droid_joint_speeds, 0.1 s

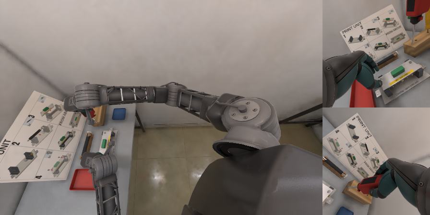R joints 46 27 -42 102 23 -79 11, 636 -131 1094, 26 -24 -93, 87 48 12, 36, tips 16 19 124, 21 71 126, 4 70 125, -12 68 122. L joints 20 10 -48 104 -17 -87 73, 518 22 931, 18 -12 -98, -91 -39 -12, 30, tips 15 -24 124, 21 -69 126, 4 -70 125, -12 -70 122. Torso joints 446. Camera 188 -58 1592, 21 -43 -88, -90 -44 0

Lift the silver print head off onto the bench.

[0.09, -0.18, -0.21, 0.07, 0.13, -0.36, -0.18, 0.78, 0.000, 0.000, 0.000, 0.000, 0.000, 0.000, 0.000, 0.000, 0.000, 0.000, 0.000, 0.000, -0.02, 0.02, 0.01, 0.03, 0.01, 0.00, 0.00, 0.69, 0.000, 0.000, 0.000, 0.000, 0.000, 0.000, 0.000, 0.000, 0.000, 0.000, 0.000, 0.000, 0.002]
